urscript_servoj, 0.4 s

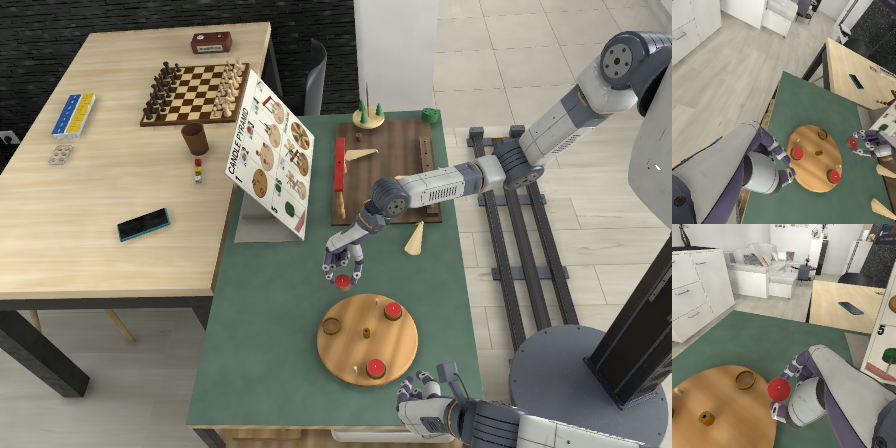R joints 17 19 -3 81 28 -51 35, 646 -287 83, 23 47 -85, 89 -45 0, 20, tips 15 23 124, 15 70 125, 6 45 63, -10 43 56, -22 42 50. L joints 77 34 -101 78 109 -28 53, 621 37 194, -28 -77 -57, -91 3 41, 0, tips 15 -37 124, 16 -57 126, 6 -44 74, -10 -40 66, -22 -39 59. Torso joints 800. Base. Camera 810 367 1084, -16 -62 -77, -94 34 -9
servoj([0.2920, 0.3375, -0.0519, 1.4170, 0.4844, -0.8896, 0.6101]) # right
rq_move(203) # right
set_thumb([0.015, 0.023, 0.124]) # right
set_index([0.015, 0.070, 0.125]) # right
set_middle([0.006, 0.045, 0.063]) # right
set_ring([-0.010, 0.043, 0.056]) # right
set_little([-0.022, 0.042, 0.050]) # right
servoj([1.3415, 0.6002, -1.7630, 1.3586, 1.9049, -0.4950, 0.9203]) # left
rq_move(255) # left
set_thumb([0.015, -0.037, 0.124]) # left
set_index([0.016, -0.057, 0.126]) # left
set_middle([0.006, -0.044, 0.074]) # left
set_ring([-0.010, -0.040, 0.066]) # left
set_little([-0.022, -0.039, 0.059]) # left
set_torso([0.800])
set_base([0.000, 0.000, 0.0000])

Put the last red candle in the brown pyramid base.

servoj([0.4528, 0.2262, -0.1643, 1.1758, 0.3615, -0.7807, 0.6825]) # right
rq_move(243) # right
set_thumb([0.016, 0.038, 0.121]) # right
set_index([0.017, 0.056, 0.121]) # right
set_middle([0.006, 0.045, 0.062]) # right
set_little([-0.022, 0.041, 0.051]) # right
servoj([1.3445, 0.6008, -1.7650, 1.3622, 1.9025, -0.4942, 0.9255]) # left
set_middle([0.006, -0.043, 0.073]) # left
set_ring([-0.010, -0.040, 0.065]) # left
set_little([-0.021, -0.039, 0.059]) # left
set_torso([0.799])
